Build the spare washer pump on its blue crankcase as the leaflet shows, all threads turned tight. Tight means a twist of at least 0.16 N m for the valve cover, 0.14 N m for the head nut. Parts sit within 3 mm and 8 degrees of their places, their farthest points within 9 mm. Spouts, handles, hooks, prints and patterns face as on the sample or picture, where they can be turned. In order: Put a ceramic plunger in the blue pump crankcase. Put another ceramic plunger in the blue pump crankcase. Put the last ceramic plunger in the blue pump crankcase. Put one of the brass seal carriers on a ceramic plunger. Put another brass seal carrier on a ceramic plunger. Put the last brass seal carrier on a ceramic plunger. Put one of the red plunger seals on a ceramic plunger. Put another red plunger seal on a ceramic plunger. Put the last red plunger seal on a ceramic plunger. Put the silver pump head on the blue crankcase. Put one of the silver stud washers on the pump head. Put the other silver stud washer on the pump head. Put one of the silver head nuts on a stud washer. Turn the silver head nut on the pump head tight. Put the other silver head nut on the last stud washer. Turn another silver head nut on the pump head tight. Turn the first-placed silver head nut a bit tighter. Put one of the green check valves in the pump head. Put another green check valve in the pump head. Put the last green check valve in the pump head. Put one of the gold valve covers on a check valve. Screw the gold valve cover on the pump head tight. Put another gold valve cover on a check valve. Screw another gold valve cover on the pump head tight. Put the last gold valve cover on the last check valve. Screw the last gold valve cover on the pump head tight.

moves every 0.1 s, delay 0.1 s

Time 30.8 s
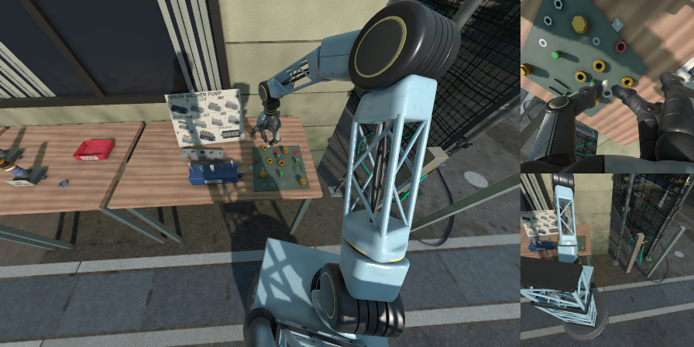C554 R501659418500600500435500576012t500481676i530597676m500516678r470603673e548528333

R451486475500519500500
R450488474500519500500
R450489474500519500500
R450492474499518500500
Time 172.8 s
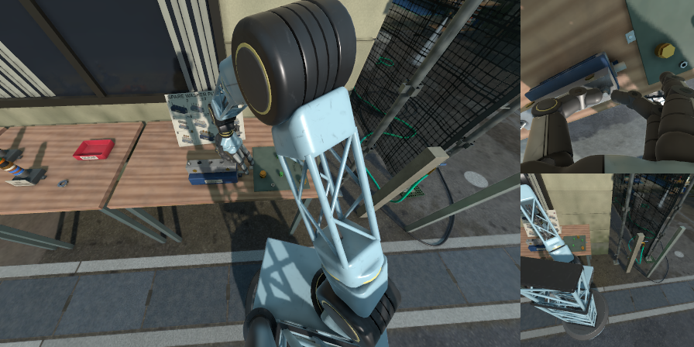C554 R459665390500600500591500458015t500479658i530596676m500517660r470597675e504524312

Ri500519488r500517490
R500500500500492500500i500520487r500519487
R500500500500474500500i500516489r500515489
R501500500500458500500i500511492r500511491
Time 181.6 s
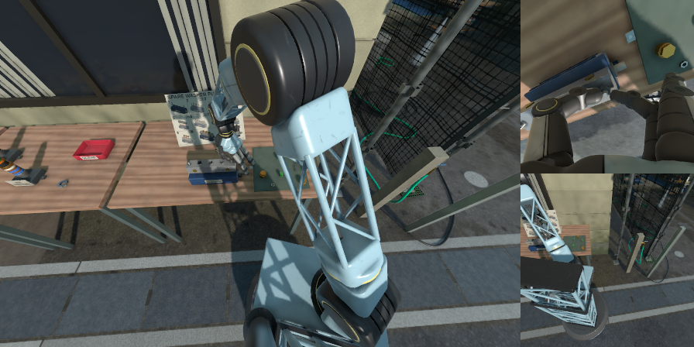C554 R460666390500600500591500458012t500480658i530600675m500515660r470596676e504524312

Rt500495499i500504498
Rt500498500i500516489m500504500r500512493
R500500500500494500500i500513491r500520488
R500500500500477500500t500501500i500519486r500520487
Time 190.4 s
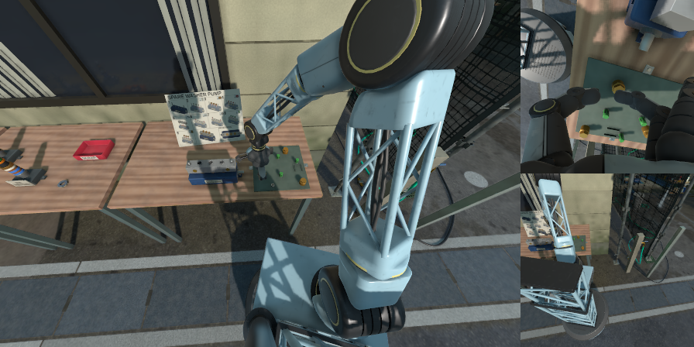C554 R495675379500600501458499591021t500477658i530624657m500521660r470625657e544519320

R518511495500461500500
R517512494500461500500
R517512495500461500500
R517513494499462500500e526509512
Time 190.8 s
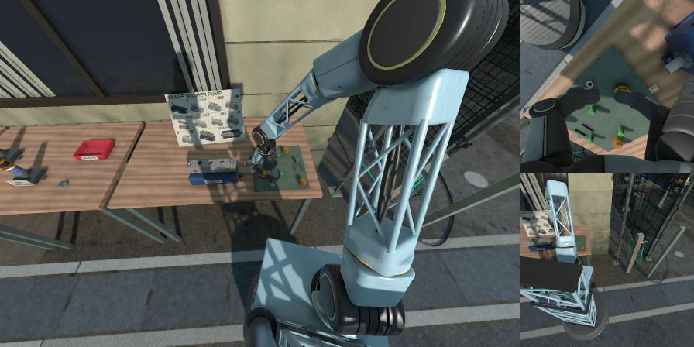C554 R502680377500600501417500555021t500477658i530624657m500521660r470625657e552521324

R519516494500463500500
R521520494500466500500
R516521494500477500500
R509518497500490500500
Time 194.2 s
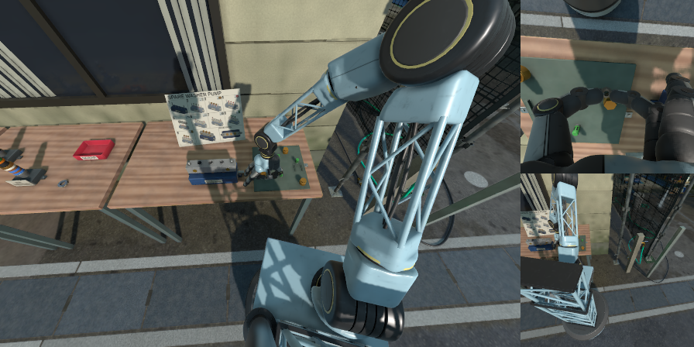C554 R496675376500600501403500476009t500482658i530603673m500514661r470598675e559523326

R455475506499462500500
R454478506500461501500i500497501
R453480506500460501500i500495502
R452481506500461501500
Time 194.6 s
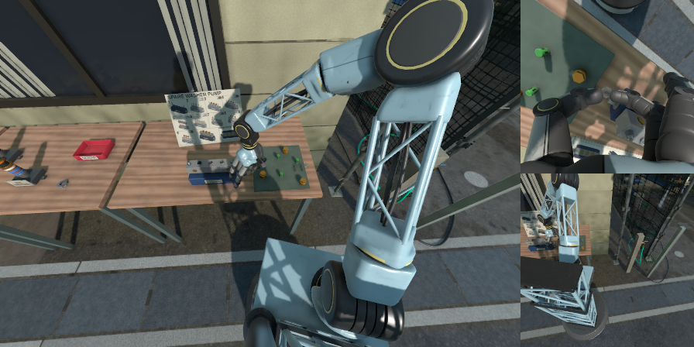C554 R479667378500600500425500433009t500482658i530599674m500514661r470595676e558527332

R452484507500461501500i500495502e493522526
R451485506500461501500e490524527
R451486506500461500500e485525527
R451487506500461500500
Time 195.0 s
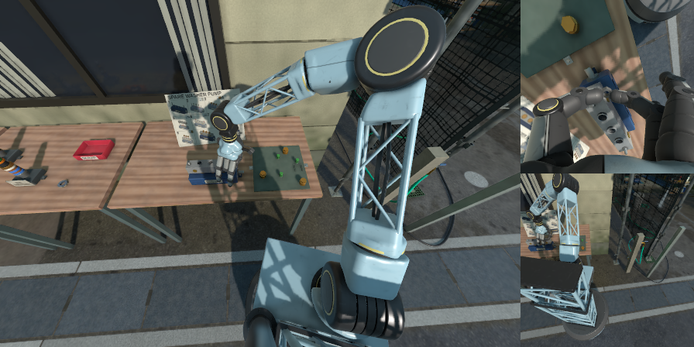C554 R460660380500600500471500404009t500482658i530595676m500514661r470595676e554536342

R450489506500461501500
R451490506501461501500
R450491506501461501500
R449492506501461501500
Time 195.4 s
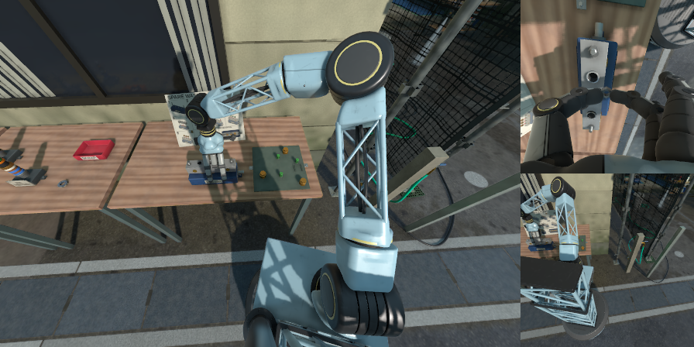C554 R440656383500600500526500403009t500482658i530595676m500514661r470595676e544547352

R449493507500461501500
R448495507501462501500e463534517
R449498506501467500500
R450502506501476500500
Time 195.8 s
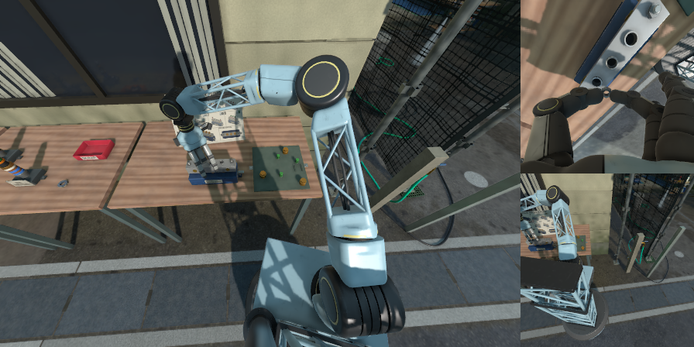C554 R416654386501600500574499433009t500482658i530595676m500514661r470595676e529561358

R459505505501486501500
R474509503501494501500
R489508502
R497504500
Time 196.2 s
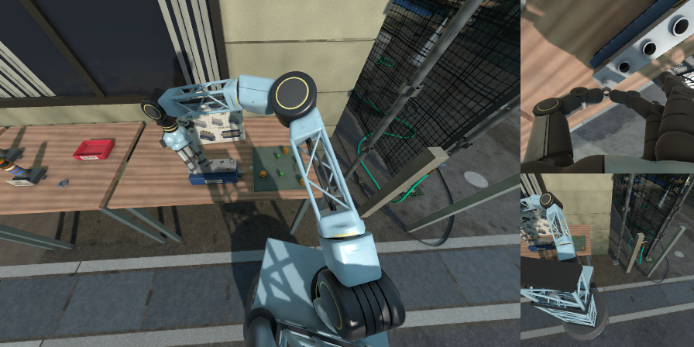C554 R407657387501600500580500440009t500482658i530595676m500514661r470595676e517567359

hold
hold
hold
hold
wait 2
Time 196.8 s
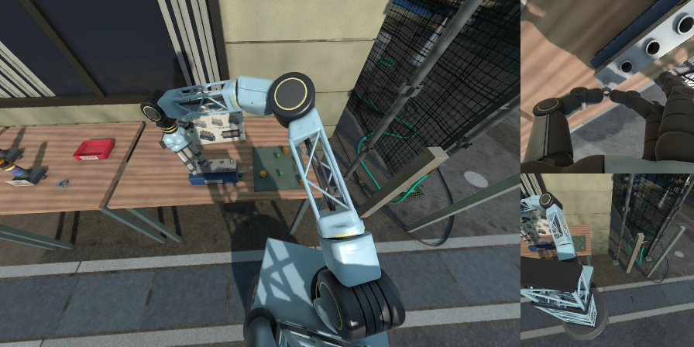C554 R407657387500600500579500439009t500482658i530595676m500514661r470595676e517567359

R500501500499500499500
R500502500498500497500
R499506500
R499509500
R501510500
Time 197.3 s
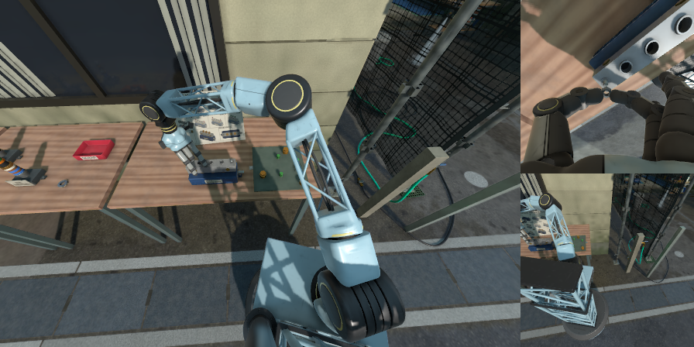C554 R406658387503600499579497439009t500482658i530595676m500514661r470595676e515569359

R501508500
R500506500
R500504500
R501504500
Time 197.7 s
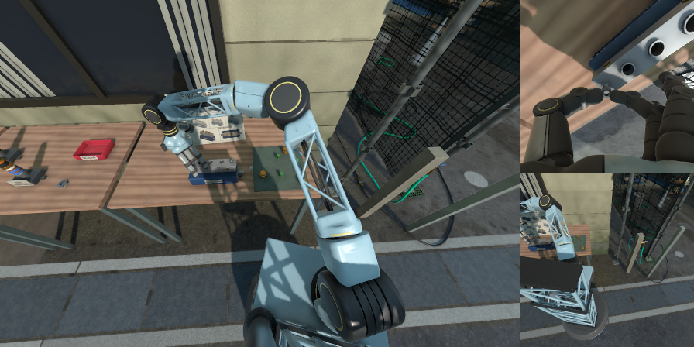C554 R406662387503600499579497439009t500482658i530595676m500514661r470595676e515570360

R501504500
R501504500
R500505500
R500504500
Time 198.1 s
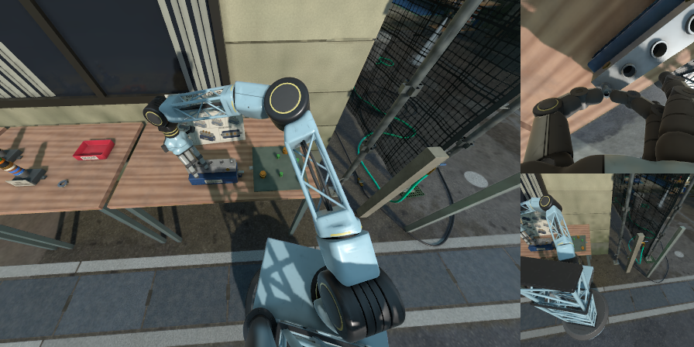C554 R407664387503600499579497439009t500482658i530595676m500514661r470595676e515571360

R500504500
hold
hold
R500500499500518500500e499499499
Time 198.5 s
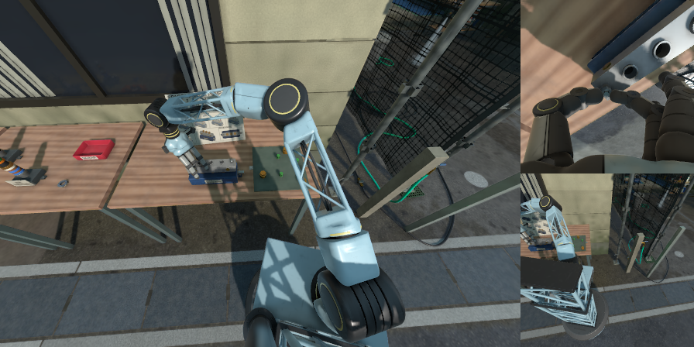C554 R406665387503600499579497439009t500481658i530595676m500514660r470595676e515571360

R500500499500536499500
R500501499500546499500e492482488
R500500499500547500500e491476484
R500500499500547500500
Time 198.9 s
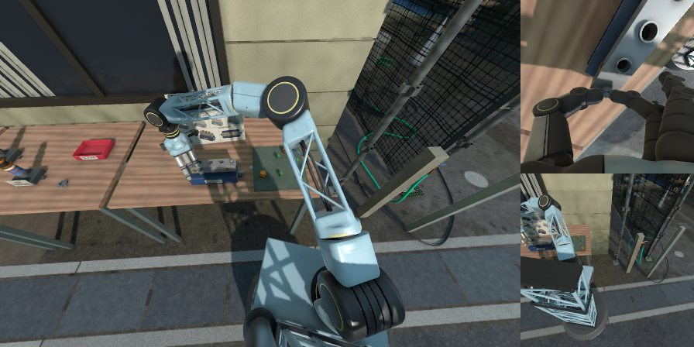C554 R406665387502600498542497409009t500481658i530595676m500514660r470595676e512566356

R500500500500548500500
R500500500500548500500
R500500500500549500500t500505498m500492495
R500500500500549500500
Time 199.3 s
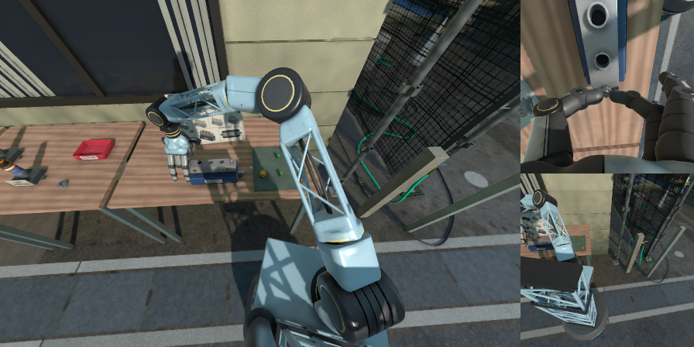C554 R406665387499600497476497403009t500481658i530595676m500514660r470595676e510559351

R500500500500549499500
R500500500500548499500e493488489
R500500500499548500500
R500500500500548500500
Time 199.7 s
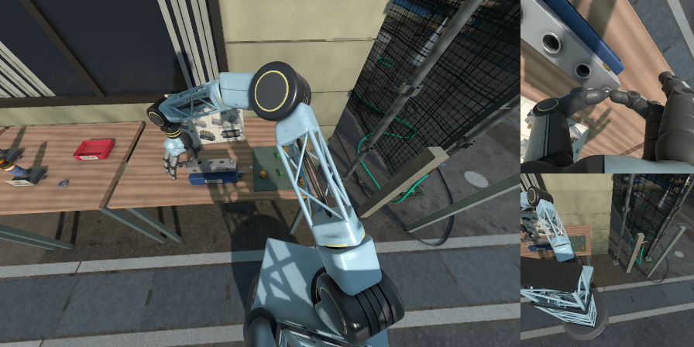C554 R406665387497600498415497447009t500481658i530595676m500514660r470595676e507554346

R500500500500549500500
R500500500500549500500
R501500500500549500500
R501500500500548499500
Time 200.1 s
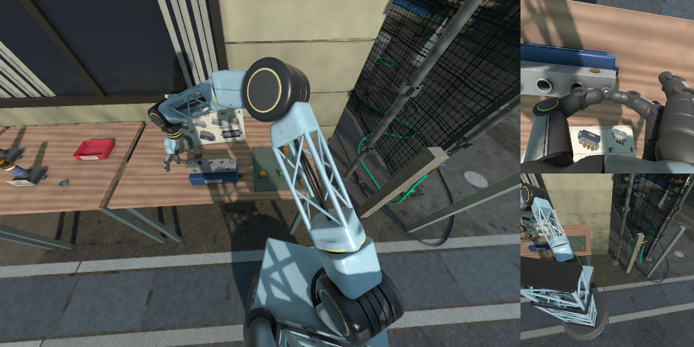C554 R406665387496600500400496504009t500482658i530595676m500514660r470595676e503548340

R501500500500548499500
R501500500500548500500
R501500500501549500500
R501500500500549499500e487494485
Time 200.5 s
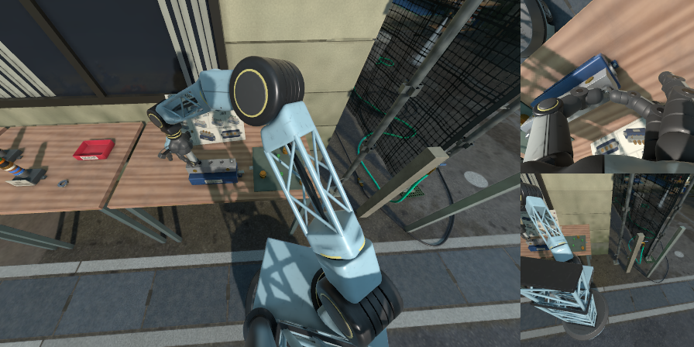C554 R406665387497600502425496566009t500482658i530595676m500514660r470595676e497545333

R501500500500549499500
R501500500500548500500
R501500500501548500500
R501500500501549499500
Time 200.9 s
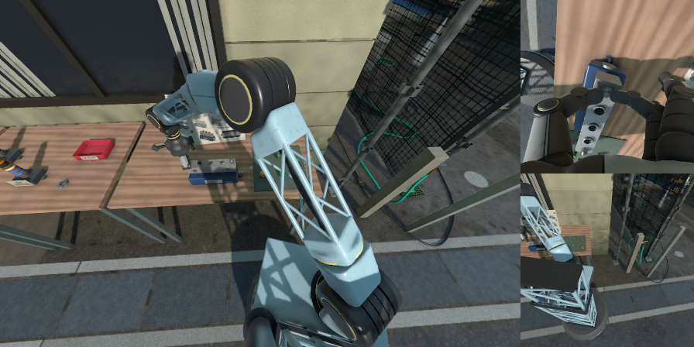C554 R406665388498600503484497599009t500482658i530595676m500514660r470595676e491543327

R501500500500549499500
R501500500500549500500
R501500500500545500500t500503499m500494497
R501500500501532499500t500501500m500499500
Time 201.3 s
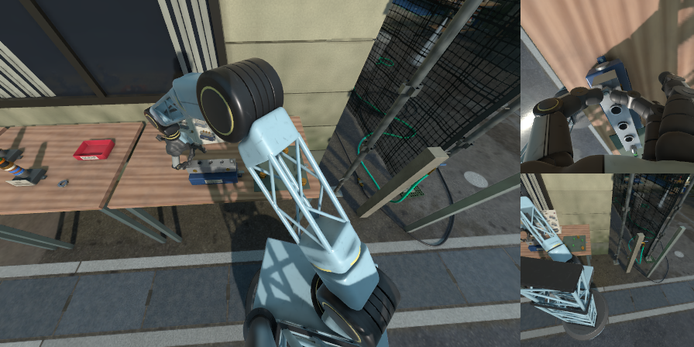C554 R406665387501600503557497582009t500482658i530595676m500514660r470595676e485543321

R501500500500512500500t500499500m500501500
R501499500498485501500
R501498501497464502500t500498500m500502500
R500498501498453501500t500497500i500505497m500504500r500505497
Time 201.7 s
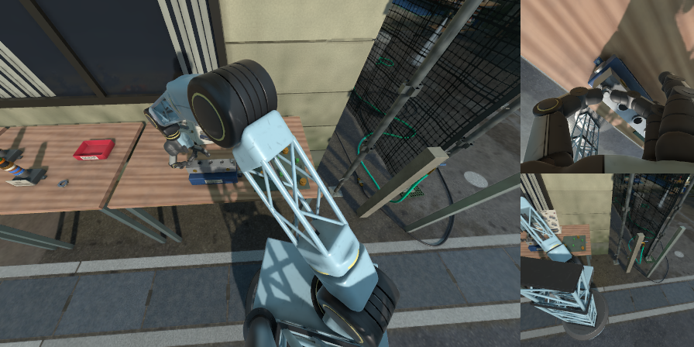C554 R406665387500600501547499588012t500480659i530595676m500515660r470595676e486543322

R500499501499450501500t500496499m500505500e516505519
R499499500499449500500i500509496r500509495
R500500500499450500500t500499500i500516491r500514492
R499500499500451500500i500515491r500515491
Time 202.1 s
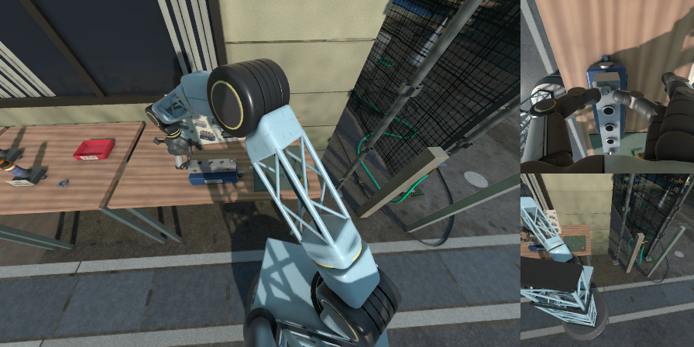C554 R406664388500600500488500599019t500477658i530603672m500520660r470602672e492545329

R500500499500452501500i500515490r500514490
R500499500500452501500i500511492r500512491
R500499500500451500500i500509493r500509493
R499500499500451500500
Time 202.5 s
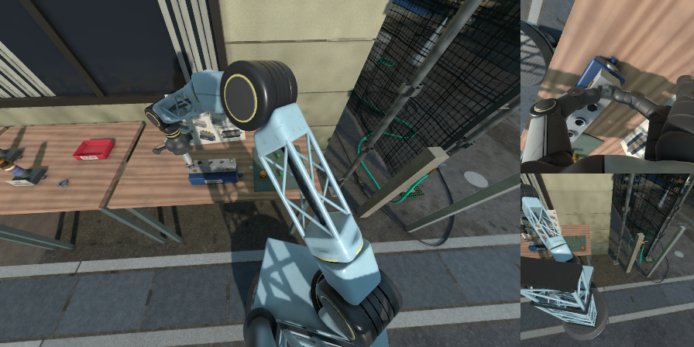C554 R406664388500600501422500562019t500477658i530621660m500520660r470621660e496547334

R500501499499451500500i500503497r500504497
R501500499499452500500e514509517
R500499499500452501500i500501499
R500499499500452501500
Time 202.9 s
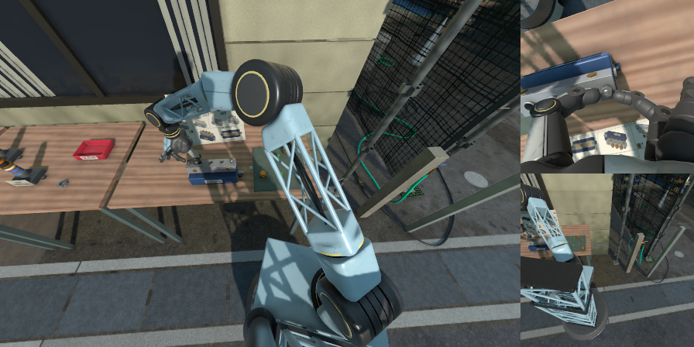C554 R406664387500600500400500507019t500477658i530624657m500520660r470625657e502550341

R501500499500451500500
R500500499500451500500
R500500499500451500500
R501500500500452500500
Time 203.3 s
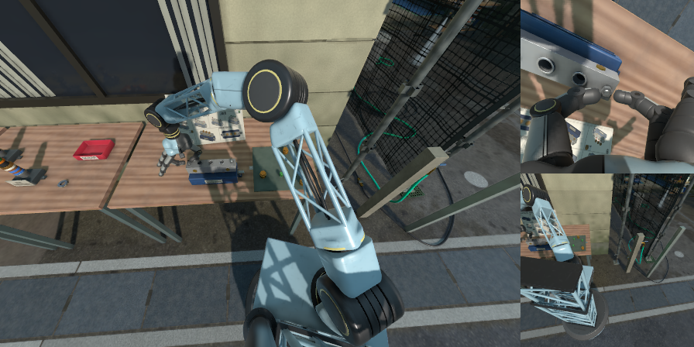C554 R406664387500600500418500442019t500477658i530625657m500520660r470625657e506554346

R501500500500452501500
R501500500500452501500
R501500499500453500500e511514514
R501499500500453500500t500502500m500498500
